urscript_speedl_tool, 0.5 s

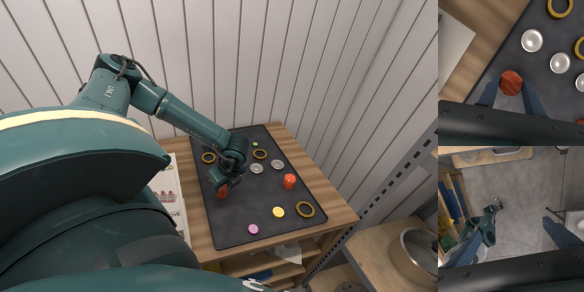R 339 197 -357, 0 100 0, 35 0 -94, 110. L 8 545 415, -16 96 21, 81 0 59, 41. Base. Head 50 42. Camera 634, 0 67 74, 100 0 0

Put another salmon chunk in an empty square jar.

speedl(in_tool([0.000, 0.000, 0.000, 0.00, 0.00, 0.00]), a=5) # right
rq_move(0) # right
speedl(in_tool([0.035, 0.002, -0.064, 0.00, 0.00, 0.00]), a=5) # left
rq_move(168) # left
set_base([0.000, 0.000, 0.000])
set_head([0.00, 0.00])
